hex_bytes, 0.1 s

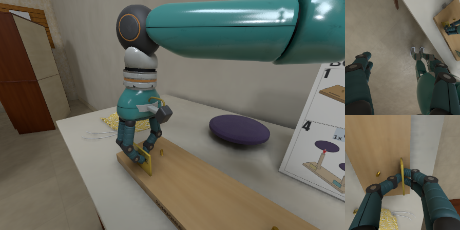R -69 199 249, -7 100 -3, -71 -7 -70, 0, tips 0 -8 145, 12 7 146, -12 7 147. L -343 -87 152, 0 100 0, 100 0 0, 126, tips 0 75 145, 12 -74 147, -12 -74 147. Base. Head 0 23. Camera 266, 0 40 92, 100 0 0

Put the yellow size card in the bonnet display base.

8087F482E800800800FFF800800800800800800800800800800800800800800800000800800800800800800800800800800800800800800
